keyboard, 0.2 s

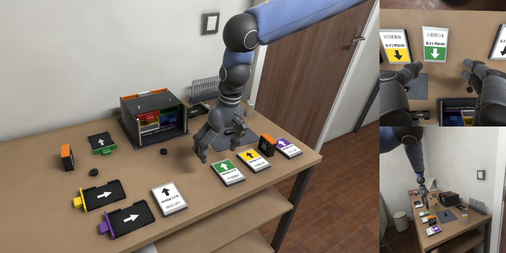R 110 507 617, -5 100 4, -89 -3 -45, 93, tips 0 -58 177, 15 56 178, -15 57 178. Base. Camera 1388, 2 56 83, 100 -4 0

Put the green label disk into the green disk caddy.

> d23 f6 s14 k2 l1
